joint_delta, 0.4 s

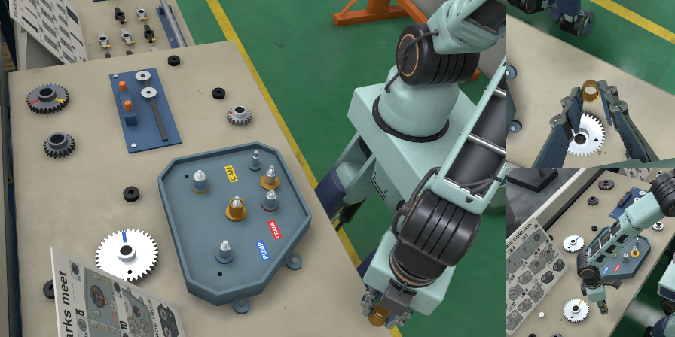R joints -80 28 -31 118 21 47 -4, 254 319 110, -9 -8 -99, -64 77 -1, 27. Torso joints 405. Base. Camera 605 551 828, -27 -60 -75, -94 34 7

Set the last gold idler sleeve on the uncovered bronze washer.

R535430458553462514499487
